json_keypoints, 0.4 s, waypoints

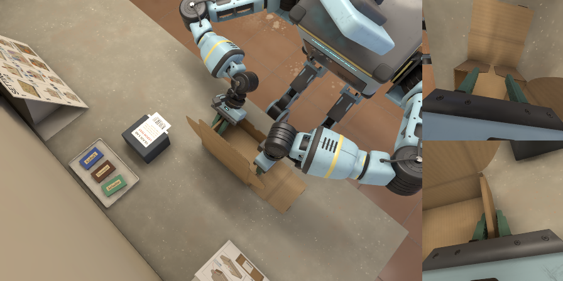R 538 -146 28, 63 2 -78, 1 -100 -2, 20. L 528 70 82, 0 0 -100, 100 -1 0, 59. Base. Camera 891 162 1039, -28 -27 -92, -70 71 1
{"right": {"points": [462.7, -148.9, 121.1, 537.8, -126.5, 28.1, 538.4, -166.2, 27.5]}, "left": {"points": [528.2, 70.4, 201.9, 567.2, 69.5, 81.9, 488.7, 70.6, 82.0]}, "base": [0.0, 0.0, 0.000]}

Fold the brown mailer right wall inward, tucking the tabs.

{"right": {"points": [463.3, -149.0, 99.8, 539.8, -127.4, 7.9, 540.2, -166.1, 7.3]}, "left": {"points": [494.5, 109.3, 211.4, 532.7, 97.8, 92.4, 462.4, 120.2, 90.5]}, "base": [0.1, 0.0, 0.000]}
